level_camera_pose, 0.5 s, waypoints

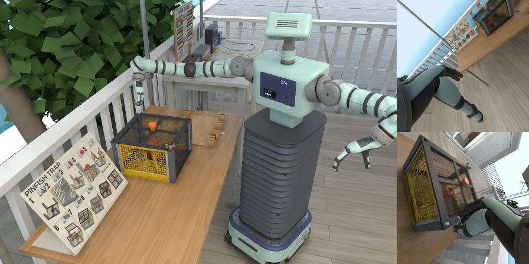R -324 733 1523, -21 98 -5, 22 0 -98, 11, tips 13 26 105, 20 49 105, 5 50 106. L 464 611 796, 1 100 0, 100 -1 1, 81, tips 13 10 103, 18 -89 104, 3 -90 105. Base. Camera 972, -1 52 86, 100 2 0
R419683631479598495522500402011t500500500i500500500m500500500 L616653449501600500600499501081t500500500i500500500m500500500 B500500500

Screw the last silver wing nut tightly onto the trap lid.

R418687628478597495525500403000t500506498i500498500m499496499 L616653449500600500600500501081
